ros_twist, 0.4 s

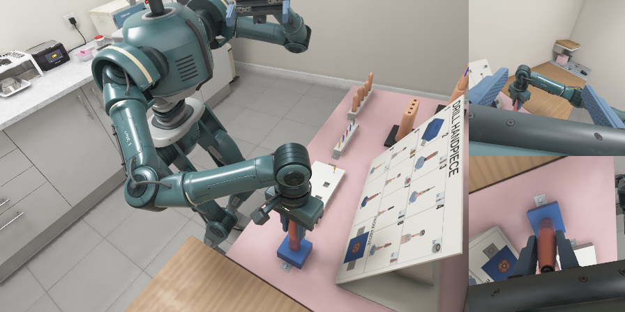R 534 -321 905, 0 0 -100, -97 24 0, 27. L 371 -69 1273, 34 -94 -7, -94 -35 6, 110. Base. Camera 661 -654 1471, -44 60 -67, 87 46 -16

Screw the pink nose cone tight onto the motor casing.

right_twist: {linear: {x: -0.002, y: -0.001, z: -0.001}, angular: {x: 0.00, y: 0.00, z: -0.32}}
right_gripper: {position: 0.000}
left_twist: {linear: {x: 0.000, y: 0.000, z: 0.000}, angular: {x: 0.00, y: 0.00, z: 0.00}}
left_gripper: {position: 0.110}
cmd_vel: {linear: {x: 0.000, y: 0.000}, angular: {z: 0.000}}
